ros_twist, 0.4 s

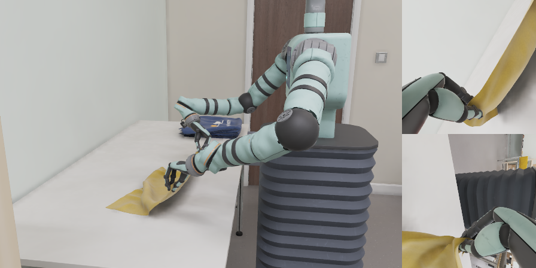R 392 -94 919, 8 60 -80, -99 -6 -14, 0, tips 12 36 104, 18 39 104, 3 37 105. L 420 272 916, 39 -8 -92, -81 45 -39, 0, tips 15 -31 106, 18 -42 106, 3 -38 105. Base. Camera 157 1303 1359, 16 -95 -25, -99 -16 0

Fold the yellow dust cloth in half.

right_twist: {linear: {x: -0.081, y: 0.012, z: -0.077}, angular: {x: -0.10, y: 0.12, z: -0.05}}
right_gripper: {position: 0.000}
right_thumb: {thumb_x: 0.000, thumb_y: 0.000, thumb_z: 0.000}
right_index: {index_x: 0.000, index_y: 0.000, index_z: 0.000}
right_middle: {middle_x: 0.000, middle_y: 0.000, middle_z: 0.000}
left_twist: {linear: {x: -0.086, y: 0.010, z: -0.082}, angular: {x: 0.01, y: 0.05, z: -0.12}}
left_gripper: {position: 0.000}
left_thumb: {thumb_x: 0.000, thumb_y: 0.000, thumb_z: 0.000}
left_index: {index_x: 0.000, index_y: 0.000, index_z: 0.000}
left_middle: {middle_x: 0.000, middle_y: 0.000, middle_z: 0.000}
cmd_vel: {linear: {x: 0.000, y: 0.000}, angular: {z: 0.000}}
